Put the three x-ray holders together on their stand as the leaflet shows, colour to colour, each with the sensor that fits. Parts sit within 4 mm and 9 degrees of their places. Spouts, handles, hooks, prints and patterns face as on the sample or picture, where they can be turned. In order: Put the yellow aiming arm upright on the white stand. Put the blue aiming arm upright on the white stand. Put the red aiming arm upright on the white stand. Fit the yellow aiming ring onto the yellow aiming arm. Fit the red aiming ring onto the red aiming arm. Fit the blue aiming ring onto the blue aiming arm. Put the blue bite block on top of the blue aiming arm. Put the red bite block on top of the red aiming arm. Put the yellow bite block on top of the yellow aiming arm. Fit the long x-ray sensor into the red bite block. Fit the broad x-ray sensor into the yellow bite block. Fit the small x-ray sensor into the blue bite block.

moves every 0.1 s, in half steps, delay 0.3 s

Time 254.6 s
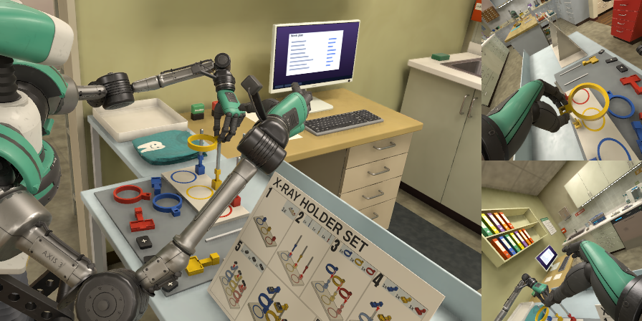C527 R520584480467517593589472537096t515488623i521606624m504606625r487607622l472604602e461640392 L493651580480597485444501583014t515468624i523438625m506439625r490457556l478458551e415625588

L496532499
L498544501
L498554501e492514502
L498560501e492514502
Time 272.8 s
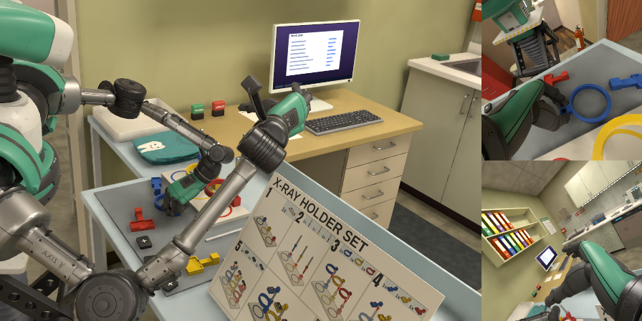C527 R520584480467516593589472537096t515488623i521606624m504606625r487607622l472604602e461640392 L466695544487597521585500553014t515469625i524440626m507439625r491460562l479460556e425627579

L500472500t503484495r499499498l500500498
L501450502498494501500
L502436506498484501500r500499498l500499498e488472518
L502428514500474500500e484468523
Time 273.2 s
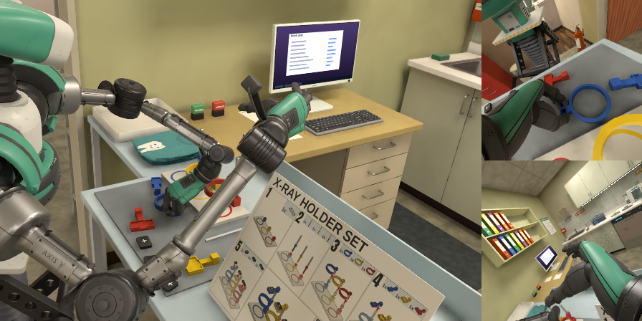C527 R520584480467516593589472537096t515488623i521606624m504606625r487607622l472604602e461640391 L466694544487597521585500552014t515469625i524440626m506439625r491460559l479459553e425627579

L504426524500466500500e478470525
L507430531500464500500r499498499
L510436535500464500500
L509446539501464502500
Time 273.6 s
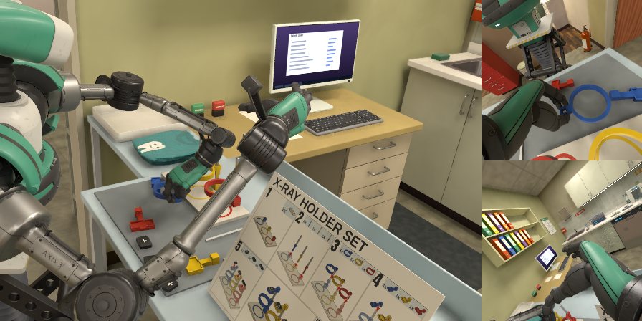C527 R520584480467516593589472537096t515488623i521606624m504606625r487607622l472604602e461640391 L466682545485597519579500561014t515469625i524440626m506439625r490459557l478459551e423621583

L510450543501462502500
L508456545500462500500
L508460545500464500500
L511462547500464500500
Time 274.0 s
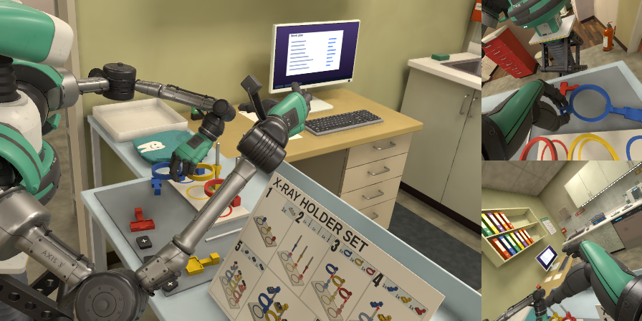C527 R520584480467517593589472537096t515488623i521606624m504606625r487607622l472604602e460640391 L468668552481597515561500580014t515469625i524440626m506439625r490457556l478458551e418617588

L511464547500464500500
L509468549500464500500
L510470551500464500500e480484512
L510472551500464500500
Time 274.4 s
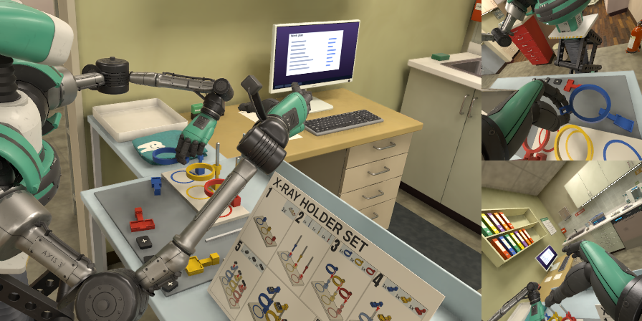C527 R520584480467516593589472537096t515488623i521606624m504606625r487607622l472604602e460640391 L469659561477597509537500593014t515469625i524440626m506439625r490457556l478458551e412614591

L512474551500464500500
L511476555502464499500
L511478555502464499500
L512480557500462500500
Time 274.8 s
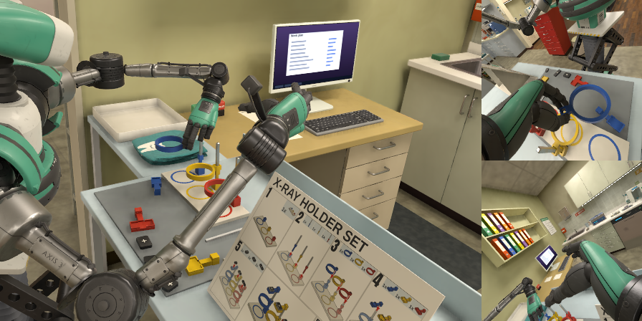C527 R520584480467516593589472537096t515488623i521606624m504606625r487607622l472604602e461640392 L472653571476597502511501599014t515469625i524440626m506439625r490457556l478458551e408611593

L512482559500462500500
L513484561500464500500
L514486565502464499500
L513492563502466499500
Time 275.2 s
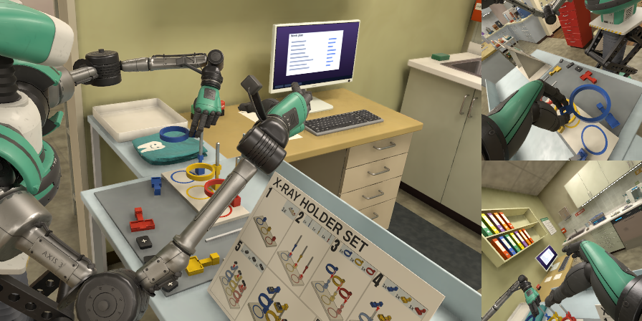C527 R520584480467517593589472537096t515488623i521606624m504606625r487607622l472604602e461640391 L474649583476597496484500599014t515469625i524440626m506439625r490457556l478458551e405610595

L512500557500470500500
L508508543500476500500
L506516528502480499500
L502514516502488499500e495494504
